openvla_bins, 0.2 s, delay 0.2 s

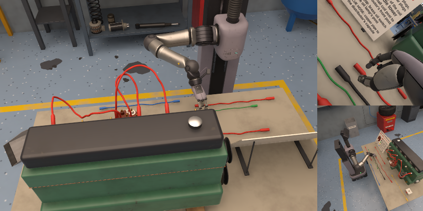R 218 -1 1418, 14 70 70, 25 66 -70, 3, tips 17 32 104, 18 66 105, 4 29 64, -10 66 102. Base. Camera 1102, -4 -69 -72

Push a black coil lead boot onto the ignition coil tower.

128 128 128 129 128 128 8 128 128 128 128 128 128 128 128 128 128 128 128 128 128 128
